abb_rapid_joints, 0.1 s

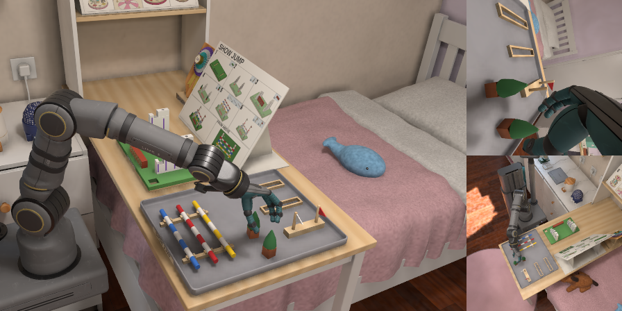R joints 39 10 1 99 31 27 -80, 489 -288 90, 15 -46 -88, 98 18 7, 44, tips 13 10 104, 20 67 105, 5 68 105. Torso joints 347. Base. Camera -55 -994 796, 46 73 -52, 87 -49 7
MoveAbsJ [38.9,10.4,0.9,98.7,31.2,27.3,-79.6], vmax, fine, tool0;
g_MoveTo 44.4;
Set_thumb [13.1,10.4,104.1];
Set_index [20.5,67.2,105.2];
Set_middle [5.1,67.6,105.1];
Set_torso [347.2];
Set_base [0.0,0.0,0.0];

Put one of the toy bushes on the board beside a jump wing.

MoveAbsJ [38.7,11.1,1.0,99.0,31.2,26.0,-79.4], vmax, fine, tool0;
Set_thumb [13.1,11.4,104.1];
Set_middle [5.0,67.7,105.1];
Set_base [0.1,-0.1,0.0];
